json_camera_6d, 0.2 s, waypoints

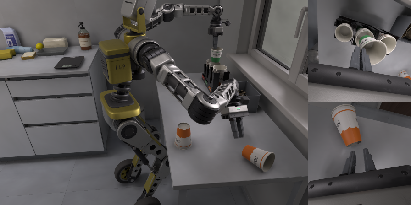R 352 136 941, 14 98 -14, -89 6 -45, 20. L 377 -347 1404, 5 91 40, 12 39 -91, 4. Base. Camera 1431, -4 -86 -51
{"right": {"position": [0.352, 0.136, 0.941], "rotation": [0.438, -0.185, -0.880, -0.889, 0.058, -0.455], "gripper": 0.020}, "left": {"position": [0.377, -0.347, 1.404], "rotation": [0.992, -0.097, 0.087, 0.118, 0.393, -0.912], "gripper": 0.004}, "base": [0.000, 0.000, 0.000]}

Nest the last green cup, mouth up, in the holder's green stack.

{"right": {"position": [0.353, 0.148, 0.937], "rotation": [0.433, -0.223, -0.873, -0.892, 0.035, -0.451], "gripper": 0.020}, "left": {"position": [0.378, -0.347, 1.404], "rotation": [0.992, -0.097, 0.086, 0.118, 0.392, -0.912], "gripper": 0.000}, "base": [0.000, 0.000, 0.000]}
